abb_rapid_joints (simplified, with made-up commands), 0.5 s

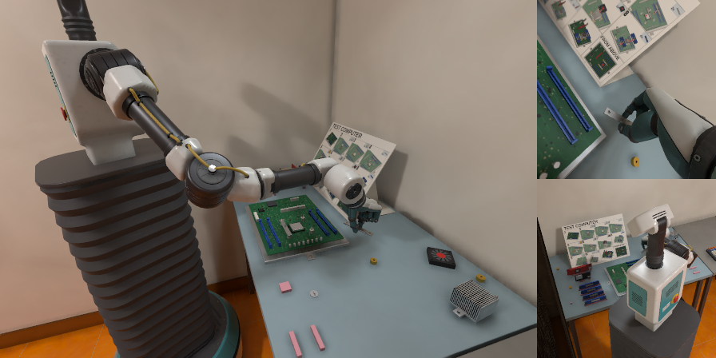R joints 10 48 71 58 -48 -17, 464 -572 60, 5 0 -100, 100 -2 5, 2, tips 15 36 124, 16 60 125, 7 45 63, -10 42 56, -22 42 51. Torso joints 424. Base. Camera -132 -881 510, 58 70 -41, 75 -66 -6
MoveAbsJ [9.7,48.0,70.7,58.4,-47.5,-17.5], v10, fine, tool0;
g_MoveTo 1.7;
Set_thumb [15.2,35.8,124.1];
Set_index [16.3,60.0,125.0];
Set_middle [6.5,44.9,62.9];
Set_ring [-10.4,42.0,56.3];
Set_little [-22.0,41.8,50.8];
Set_torso [424.1];
Set_base [0.0,0.0,0.0];

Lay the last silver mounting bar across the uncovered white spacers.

MoveAbsJ [-4.8,48.8,90.1,39.8,-45.8,14.0], v200, fine, tool0;
g_MoveTo 0.5;
Set_thumb [18.2,44.8,121.1];
Set_index [17.5,50.6,122.1];
Set_middle [6.5,45.0,63.0];
Set_ring [-10.4,43.0,55.3];
Set_little [-21.3,41.1,51.2];
